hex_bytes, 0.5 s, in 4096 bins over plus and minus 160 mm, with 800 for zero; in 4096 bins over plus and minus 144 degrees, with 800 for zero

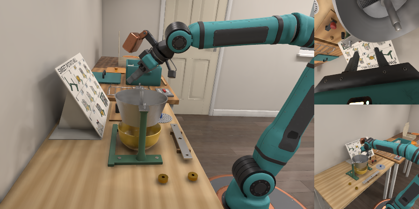R -74 195 813, -66 73 21, -29 1 -96, 46. Camera 425, 3 34 94, 100 -8 0

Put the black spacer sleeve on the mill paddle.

66D3B6BBF7B28297B3950
